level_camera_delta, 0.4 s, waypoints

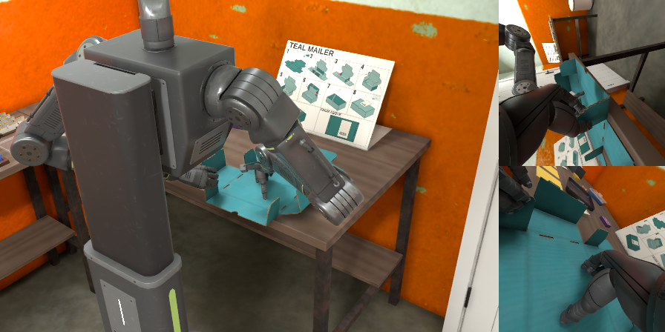R 8 865 1325, 0 100 1, -17 -1 99, 77, tips 12 -5 104, 18 84 105, 3 83 104, -10 84 102, -23 83 88. L -140 831 1302, 48 56 67, -81 1 58, 3, tips 13 -30 105, 18 -46 106, 3 -46 105, -10 -46 102, -23 -47 92. Base. Camera 879, -2 51 86, 100 3 0

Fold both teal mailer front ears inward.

R500505498498500500499t500501500i500500500m500500501r500500500l500499501 L504498504492500506497t503478491i499512494m501506497r500507500l500507500 B500500500
